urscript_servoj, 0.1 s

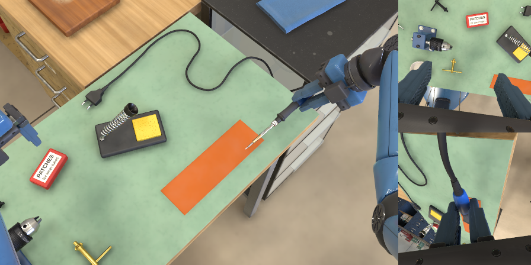R joints 59 24 67 38 -95 -155, 448 -557 95, 48 38 -79, -85 -3 -53, 18. L joints -24 49 69 0 -112 -155, 646 -41 311, 11 -5 -99, 2 -100 5, 94. Torso joints 805. Camera 282 -67 867, 31 -33 -89, -72 -70 0
servoj([1.0222, 0.4203, 1.1680, 0.6592, -1.6615, -2.7058]) # right
rq_move(207) # right
servoj([-0.4239, 0.8634, 1.2117, -0.0001, -1.9593, -2.6966]) # left
rq_move(0) # left
set_torso([0.805])

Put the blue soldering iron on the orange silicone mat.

servoj([0.9478, 0.3601, 1.1996, 0.6721, -1.6533, -2.6506]) # right
rq_move(255) # right
servoj([-0.4249, 0.8645, 1.2095, -0.0007, -1.9586, -2.6958]) # left
